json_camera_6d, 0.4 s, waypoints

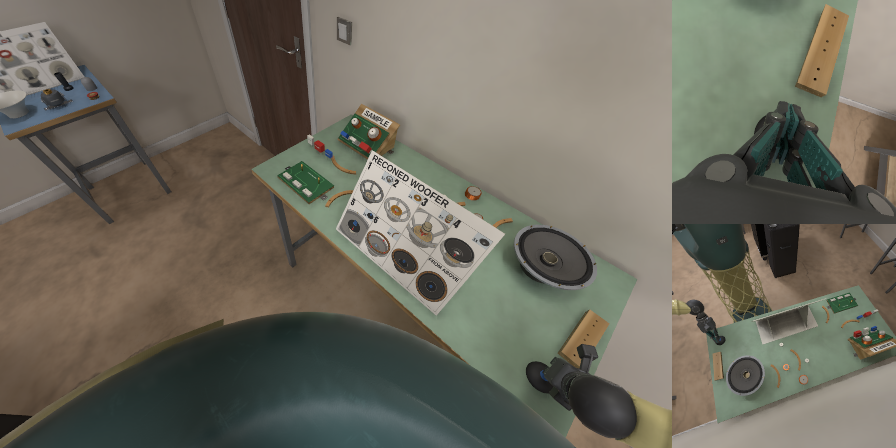R 528 351 675, 37 21 90, 71 56 -42, 1. Base. Camera 805, 0 -60 -80
{"arm": {"position": [0.528, 0.351, 0.675], "rotation": [0.597, -0.800, -0.060, 0.710, 0.562, -0.425], "gripper": 0.001}, "base": [0.000, 0.000, 0.000]}

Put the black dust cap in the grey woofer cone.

{"arm": {"position": [0.529, 0.346, 0.670], "rotation": [0.603, -0.795, -0.063, 0.704, 0.567, -0.428], "gripper": 0.000}, "base": [0.000, 0.000, 0.000]}
